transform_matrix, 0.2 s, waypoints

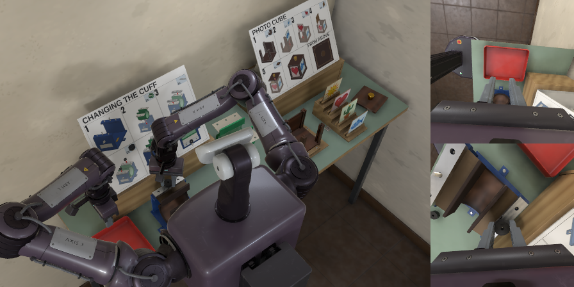R 489 -78 143, 0 0 -100, 66 75 0, 28. L 398 192 285, 0 0 -100, 100 5 0, 26. Base. Camera -400 411 1572, 50 -39 -77, -59 -80 2
right matrix: -0.753 0.658 0.004 0.489 0.658 0.753 -0.002 -0.078 -0.005 0.001 -1.000 0.143; gripper: 0.028
left matrix: -0.049 0.999 0.001 0.398 0.999 0.049 0.001 0.192 0.001 0.001 -1.000 0.285; gripper: 0.026
base: 0.000 0.000 0.000

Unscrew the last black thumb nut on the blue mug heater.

right matrix: -0.961 0.278 0.000 0.488 0.278 0.961 -0.002 -0.078 0.000 -0.002 -1.000 0.144; gripper: 0.020
left matrix: -0.050 0.999 0.002 0.398 0.999 0.050 0.002 0.191 0.002 0.002 -1.000 0.285
